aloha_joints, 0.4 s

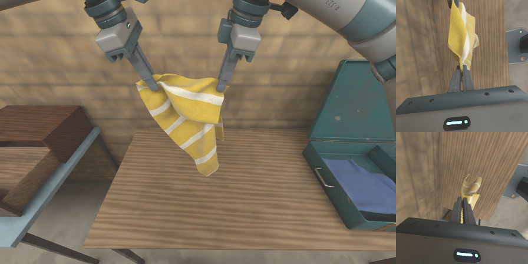R joints 108 28 -70 107 -79 100 -9, 559 -66 531, 26 17 -95, -96 -1 -26, 6. L joints 121 41 -89 109 111 -83 -21, 562 130 532, 25 -26 -93, -97 0 -26, 7. Torso joints 773. Base. Head 0 42. Camera 140 1 725, 74 0 -67, 0 -100 0
[2.119, 0.718, -1.547, 1.911, 1.936, -1.451, -0.358, 0.05, 1.888, 0.493, -1.214, 1.868, -1.385, 1.754, -0.160, 0.04, 0.773, 0.000, 0.000, 0.000, 0.000, 0.732]

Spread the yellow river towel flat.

[2.119, 0.718, -1.547, 1.910, 1.937, -1.452, -0.359, 0.05, 1.888, 0.494, -1.214, 1.868, -1.385, 1.753, -0.160, 0.06, 0.773, 0.000, 0.000, 0.000, 0.001, 0.734]
